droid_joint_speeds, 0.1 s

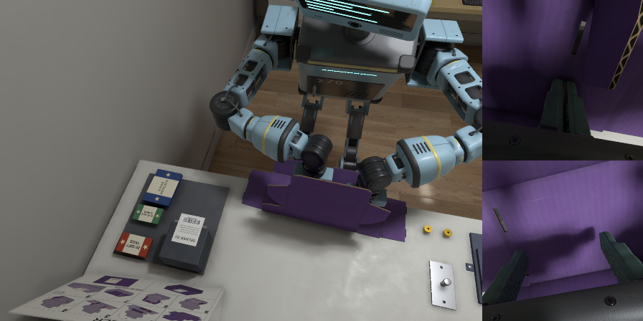R joints 116 22 -85 97 -100 91 -104, 524 -57 862, 10 3 -99, 3 100 3, 82. L joints 131 24 -109 94 -88 72 -111, 548 97 836, 10 0 -99, 0 100 0, 3. Torso joints 348. Base. Camera 1036 -83 1812, -52 -20 -83, -24 97 -7

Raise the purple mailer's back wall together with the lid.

[0.06, 0.67, 0.42, 0.74, 0.25, -0.10, 0.34, 0.56, 0.00, -0.01, 0.00, 0.00, 0.00, 0.00, 0.01, 1.00, 0.000, 0.000, 0.000, 0.00]
